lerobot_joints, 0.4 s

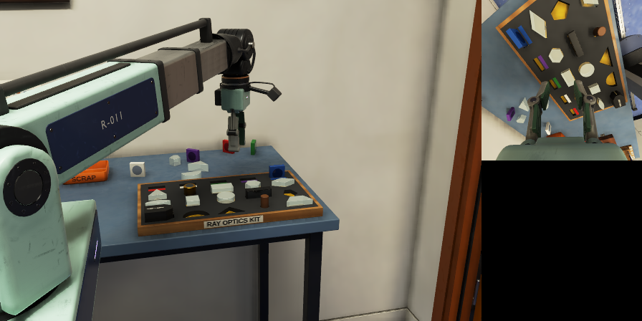R joints -54 96 111 111 0 -96 -99, 449 548 140, 0 0 -100, -45 -89 0, 44. Torso joints 628. Base. Camera 235 -493 462, 20 92 -33, 98 -21 -2
{"j1.pos": -54.1, "j2.pos": 95.9, "j3.pos": 110.8, "j4.pos": 110.5, "j5.pos": -0.4, "j6.pos": -96.0, "j7.pos": -99.1, "grip.pos": 46, "t1.pos": 628.3, "forward.pos": 0.0, "left.pos": 0.0, "turn_left.pos": 0.0}

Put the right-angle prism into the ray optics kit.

{"j1.pos": -61.1, "j2.pos": 95.0, "j3.pos": 147.6, "j4.pos": 147.3, "j5.pos": -0.1, "j6.pos": -94.8, "j7.pos": -95.0, "grip.pos": 46, "t1.pos": 628.3, "forward.pos": -0.2, "left.pos": 0.1, "turn_left.pos": 0.0}
